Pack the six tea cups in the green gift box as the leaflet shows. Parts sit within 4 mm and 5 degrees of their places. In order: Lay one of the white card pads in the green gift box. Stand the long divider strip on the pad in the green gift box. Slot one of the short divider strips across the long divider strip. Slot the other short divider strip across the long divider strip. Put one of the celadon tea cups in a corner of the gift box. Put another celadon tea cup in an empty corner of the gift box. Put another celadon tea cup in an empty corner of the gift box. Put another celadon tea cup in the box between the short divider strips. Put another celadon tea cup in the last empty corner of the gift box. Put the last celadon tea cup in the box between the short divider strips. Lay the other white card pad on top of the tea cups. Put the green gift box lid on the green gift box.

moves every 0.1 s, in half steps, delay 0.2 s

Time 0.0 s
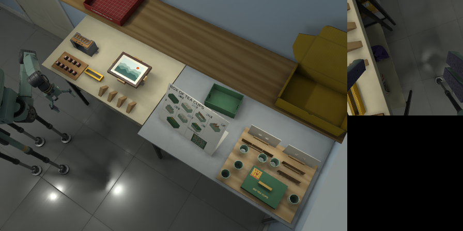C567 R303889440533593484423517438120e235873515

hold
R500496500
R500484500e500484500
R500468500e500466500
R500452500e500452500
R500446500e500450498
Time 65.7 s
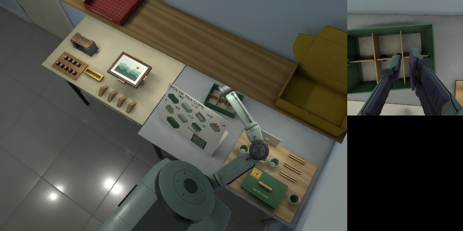C567 R554903446522594527583497444016e575857347

R550472399499518494500e522478410
R548470395499520494500e517478406
R546474394500520493500e512480403
R543480395500518493500e508486401
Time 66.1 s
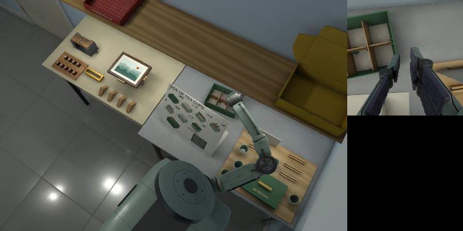C567 R565897426529593523575493434017e581853329

R544488390502516494500e506494393
R546496390502516494500e502500388
R548506391502516494500e498510387
R548514395502516494500e492518393
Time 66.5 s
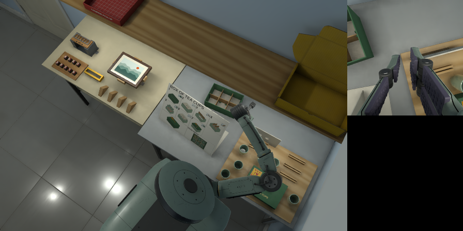C567 R574893405536591520566491425017e583850308

R550518395502514494500e487524390
R552522396502512494500e481528388
R553526398503510495500e473532390
R553530401502510497500
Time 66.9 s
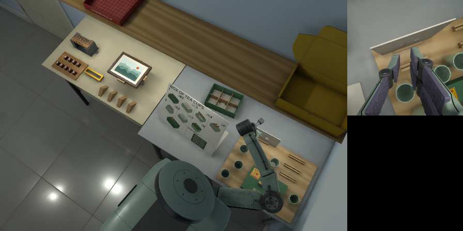C567 R584895383542589518557489419017e582853285

R552530403499508497500
R549530408499506497500
R542528422
R534524439e464526441
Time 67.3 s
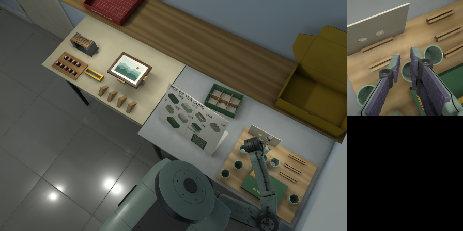C567 R594900362546588517552489415017e575861263

R521514463500502500500
R510506485
hold
R500500500
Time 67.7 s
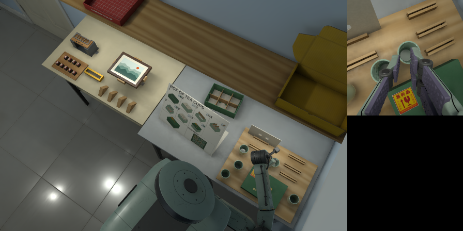C567 R601905349546587516550489414017e568868251

hold
R504504498497500505500
R512512496495500516500
R523520491491500525500
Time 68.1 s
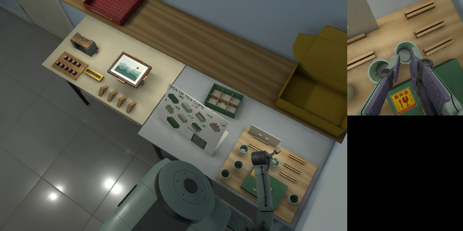C567 R602905349546587516550489414017e568868250

R529526488489500533500
R532528487488500537500
R531528489488500537500
R525526490489500533500
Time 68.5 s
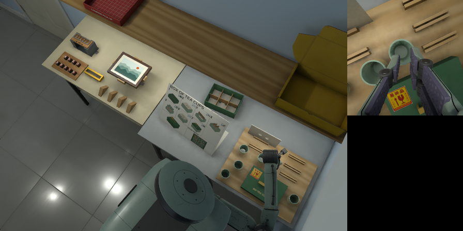C567 R606910347529595510552493415017e570869253

R520526491490500527500
R512528496492500521500e516506524
R507532500494500517500e514506523
R503526499495500511500
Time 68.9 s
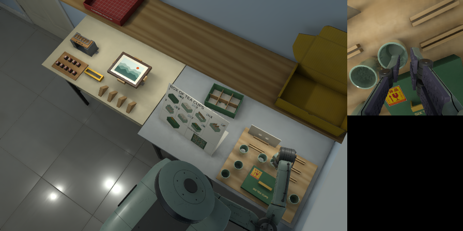C567 R611915345507600503552499415017e575871260

hold
hold
hold
R502500501500500500483
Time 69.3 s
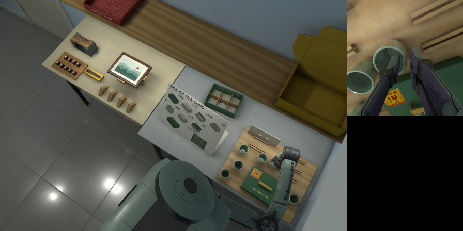C567 R612919345500600500553500415017e577872263

hold
hold
hold
hold
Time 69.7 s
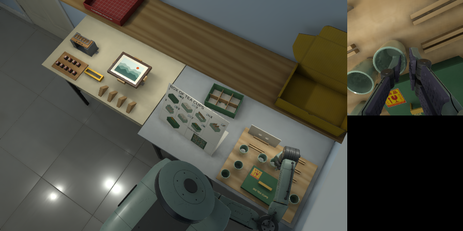C567 R612919345500600500553500415010e577872263

hold
hold
hold
R500492500
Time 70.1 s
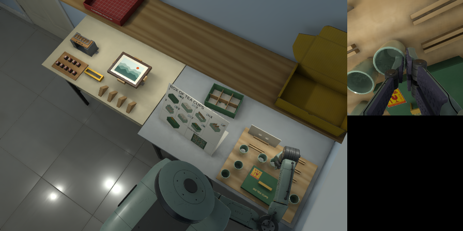C567 R612919345500600500553500415004e577872263

R500474500
R501448503501496498500
R500420507501490498500e495440511
R490414527499484497500e494420520
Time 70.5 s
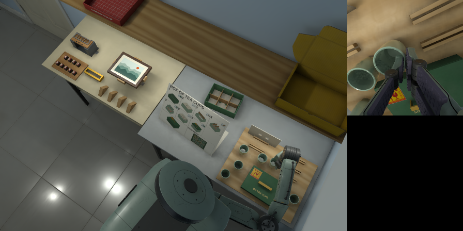C567 R612916345500600500553500415003e577871263

R470426559500482496500e505432541
R450454582502482497500e515462555
R435476591501482498500e519476559
R428490587500482500500e520484562
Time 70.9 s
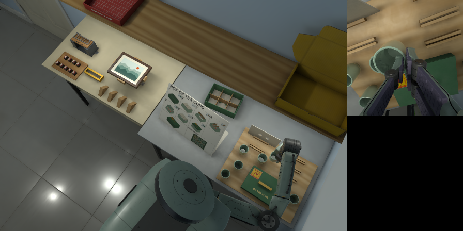C567 R608900353502600501562499421003e577859268

R425494585500482500500e519488564
R421496587500484500500e517488570
R422498586500484500500e515490573
R419498586502484501500e512488579
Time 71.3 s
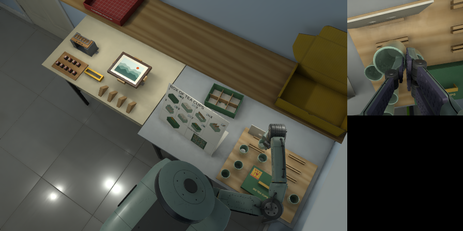C567 R594898371503600500571498430003e581855281

R419498586502486501500e509488584
R422498586500488500500e504486588
R421500587499488502500e504502598
R424500587501488503500
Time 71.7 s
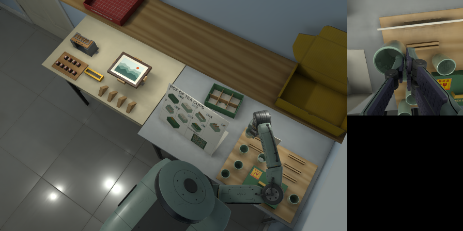C567 R577898388503600501578498437003e583852297

R424500589501488503500
R428500587501490503500e485496599
R427500589501490503500e476490598
R429500590502490501500e470494599
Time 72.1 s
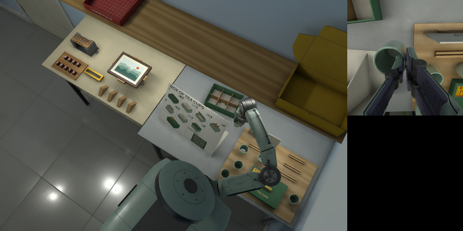C567 R562898407501600500583499444003e583852318

R429500593502492501500e465500601
R433500595502494501500e457502601
R433502598502494501500e450502601
R437502595e446502593
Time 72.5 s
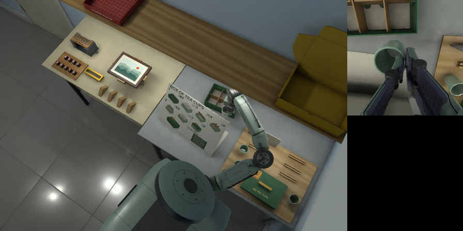C567 R547898425500600500586500449003e577851339

R443502594500496500500e439508592
R455502578e444508573
R465500563e453506555
R480500539503500499500e472500529
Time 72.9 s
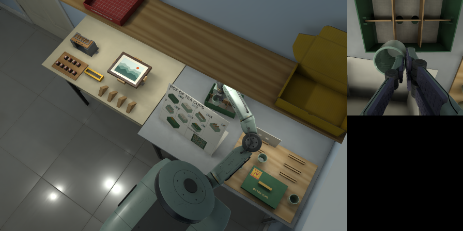C567 R534898444500600499588500452003e566852359

Re490500512
hold
R503500499
hold
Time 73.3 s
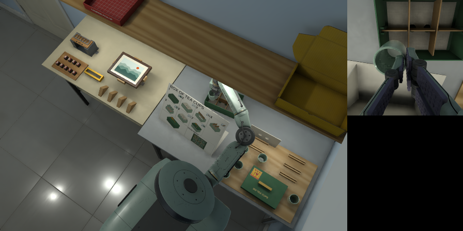C567 R531898451500600500588500453003e559853367

R500512500
R500536500501500503500
R500558500
R500568500501500503500e515534498
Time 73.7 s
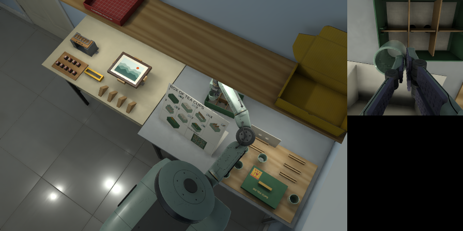C567 R531900451500600500588500453003e559853367

R500564500501500503500e514532497
R500556500e511528498
R500542500501500503500e508520498
R500532500e506514499
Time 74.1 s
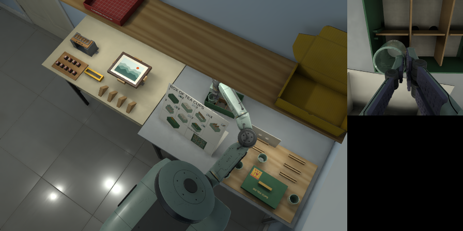C567 R531913451498600500588502453003e562860367

R500522500
R500510500
hold
hold
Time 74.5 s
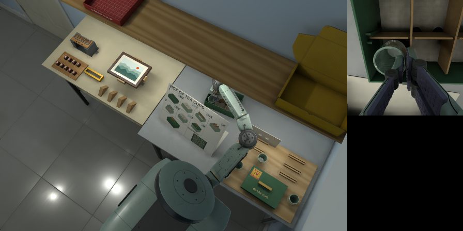C567 R531919451497600500588503453003e563864367

R500500500500500500510
R500500500500500500504
R500482500500500500510
R500450500
R513428487502504497500e502458482
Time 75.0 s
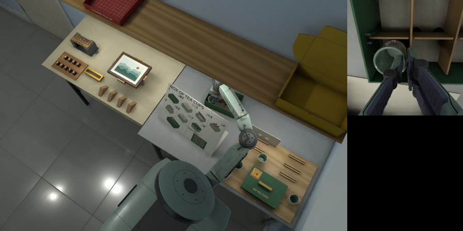C567 R531919451497600500588503453010e563864366

R540426464505512489500e520448458
R564436444508518484500e536448433
R573446433509520482500e541454420
R575458427509520482500e540458411
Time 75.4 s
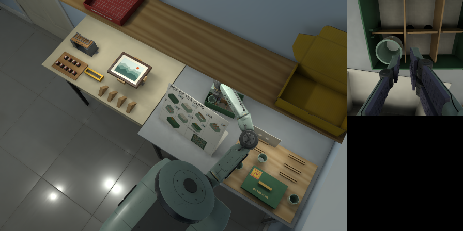C567 R534907448500600502586501449016e565857363

R575464422509520482500
R575472419510520485500e543494409
R574476417510520485500e542504408
R572484416510518485500e533500403
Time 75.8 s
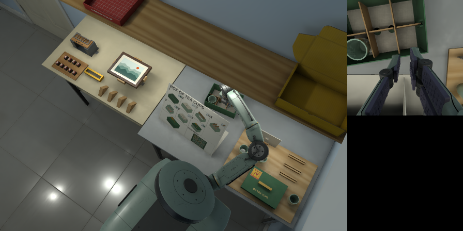C567 R549898434514599508578495438016e573848345

R571490410510518485500e525492393
R567496410510516488500e519494391
R563502408509516489500e515500391
R561508404509514489500e509506385
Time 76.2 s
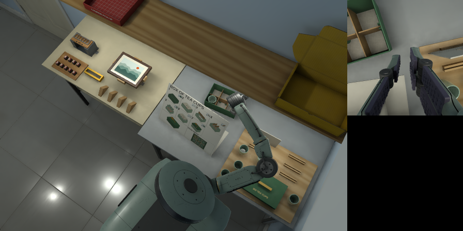C567 R564894416526596514568492427016e580848324

R558512402507514488500e503512386
R552516400506512490500e497518385
R547520400507510493500e490524382
R539524397507510493500e482528379
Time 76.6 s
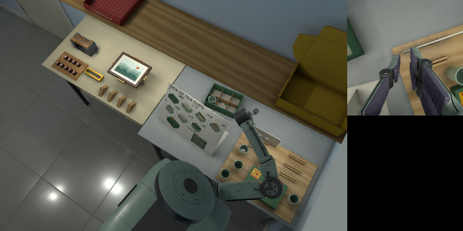C567 R576895397535592517560492420016e582849300

R532526393506510494500e474534380
R522526398503506495500e467534387
R515526401502504497500e460536392
R507524414501504498500e459534408
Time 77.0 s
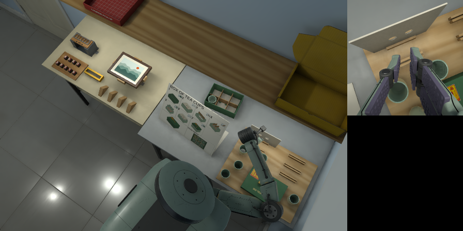C567 R585900375541589520554494416016e579855275

R500518433501504498500e464526430
R497512460
hold
R499502497
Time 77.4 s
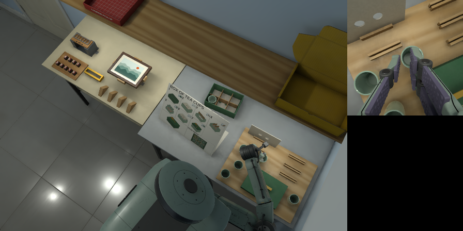C567 R586905357543588521551495414016e571862256

hold
hold
R509508496495500511500
R517518492492500521500
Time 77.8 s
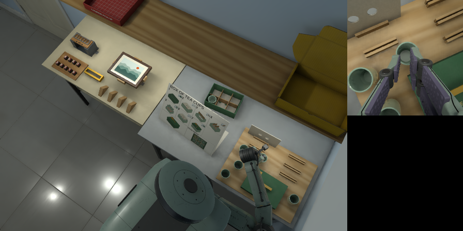C567 R586905355544588520551494414016e570863254

R525524490486500529500
R528526489484500533500
R529528488483500534500
R527528487484500533500
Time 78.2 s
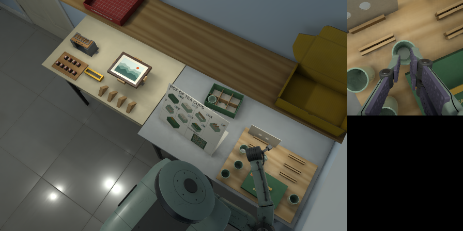C567 R589908354532593515552496414016e571864255

R520526491487500527500e516506524
R515526495491500522500
R509528496492500516500
R506530499493500512500
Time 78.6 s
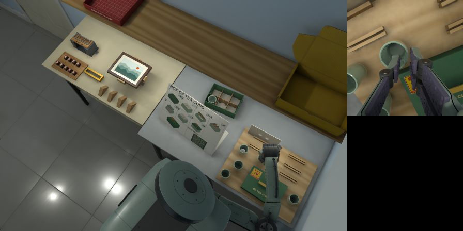C567 R594914352510599505552499415016e575867261

R502520501496500507500
hold
hold
R498500499500500500484
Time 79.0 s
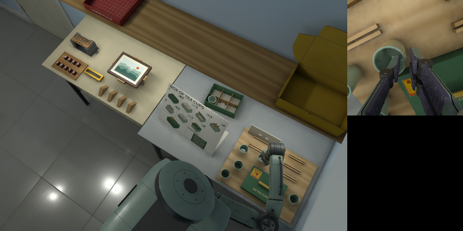C567 R596919352500600500552500415016e577869264

hold
hold
hold
hold
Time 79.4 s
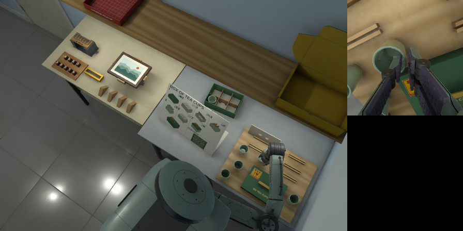C567 R596919351500600500552500415007e577869264

hold
hold
hold
R500498500
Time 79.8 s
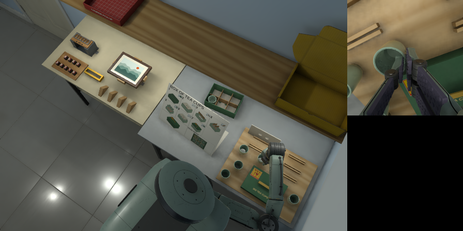C567 R596919351500600500552500415004e577869264

R500484500
R498464503
R487444525500504500500e507466526
R471434550499508502500e513452546
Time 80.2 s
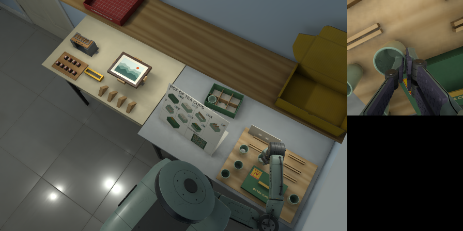C567 R596917351500600500552500415003e577869264

R457438572499510502500e519450567
R449448584499510502500e521456579
R445456591500510500500e519460586
R444462595500510500500e514462590
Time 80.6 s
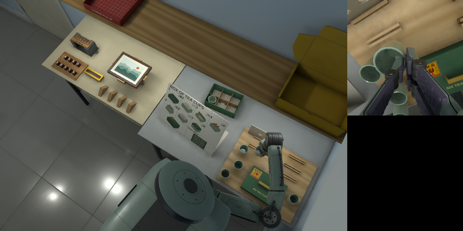C567 R589905362499600499548500412003e579861272

R443468597502510501500e509464594
R443474597502508501500e506470596
R443480597502508501500e502476598
R442486598500508500500e498480600
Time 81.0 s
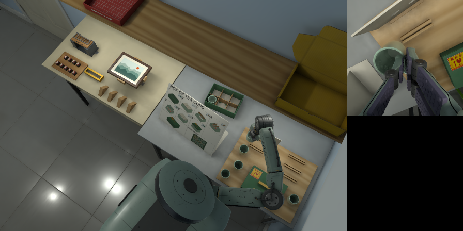C567 R578897382499600499541500409003e583852291

R443490601501508498500e491482603
R445496602501506498500e485484602
R445500602503506499500e481492601
R446504601503506499500e476496601
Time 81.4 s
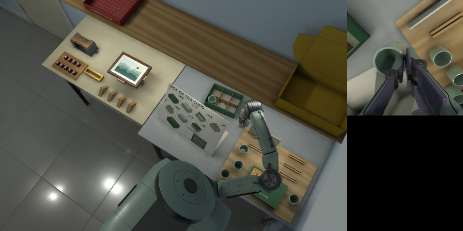C567 R566895402499600499536499407003e582848312

R446508603503506499500e471502602
R447508602503506499500e465502601
R449510603e460510600
R451510604501504498500e451510599
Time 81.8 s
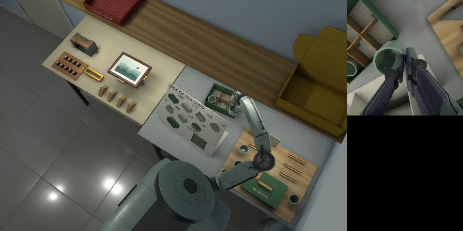C567 R555896423499600499532499405003e577847334

R451512604e444514599
R451510604501504498500e435514599
R456508600e431518591
R462504594e426518579
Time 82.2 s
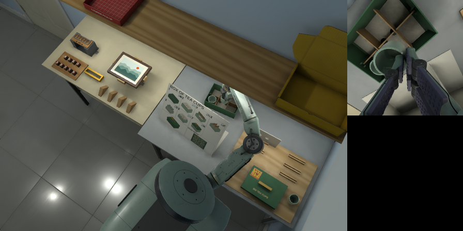C567 R544897444499600499530499405003e567848355

R468502577503500499500e434516567
R479502555e449512546
R492502528
hold
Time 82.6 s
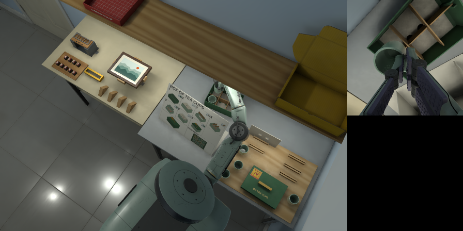C567 R536898462500600499529499404003e552852373

hold
hold
hold
hold
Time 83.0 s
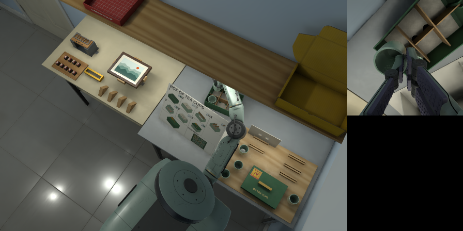C567 R536898464500600500529500404003e548853376

R500524500502500501500
R500548500
R502568501503500502500
R499568502503500502500e521526492
R499562502503500502500
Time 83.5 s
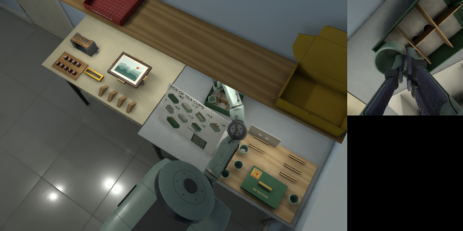C567 R536903464500600501529501404003e550855375

R499550502
R500538500502500501500
R501528498
R500514500
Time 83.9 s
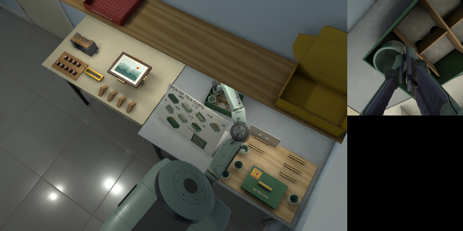C567 R536916464499600502529503404003e554861374

hold
hold
hold
R500500500500500500510
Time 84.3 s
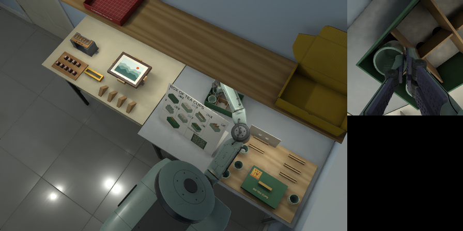C567 R536919464498600503529503404003e555863374

R500500500500500500504
R500496500500500500511
R500468500
R504440493500502500500e494466494
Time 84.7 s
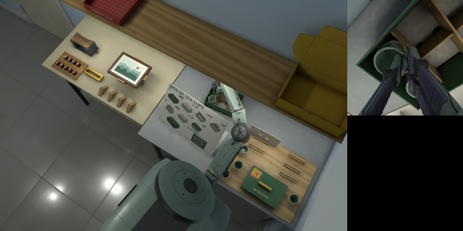C567 R536919464498600503529503404010e555863374

R520436461497512498500e517456470
R541454424493524496500e544458445
R553476401489534495500e559466426
R555486398490536494500e556470422
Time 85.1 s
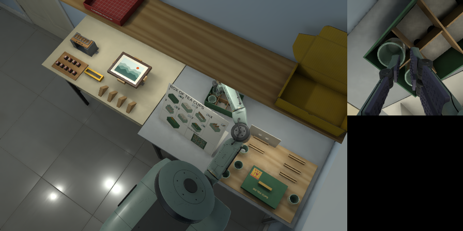C567 R537910462499600502526502403016e555857372

R555492395491538492500e552470417
R553492398494538491500e545470417
R554496397494540491500e546484416
R551496397496540491500e545498417
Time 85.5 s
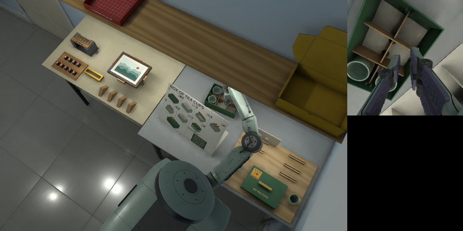C567 R548906442504600496502496400016e567850356

R550498402499540490500e539494413
R548498405500538488500e530488412
R548498405500540488500e531504411
R547498407503540488500e526506410
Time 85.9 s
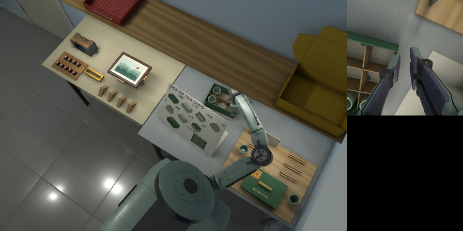C567 R558906421509599493474496403016e576848338

R547500411505538489500e518496405
R546498409506538487500
R542498411507538488500
R543500414507538488500e508516408
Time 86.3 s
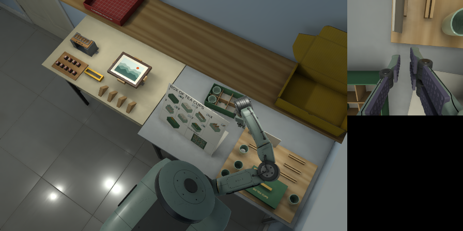C567 R568905402516599493449502414016e581847319

R543500414509536489500e507524407
R543500414509536489500e497514404
R542498415510538488500e486498403
R539500416512538489500e479500406
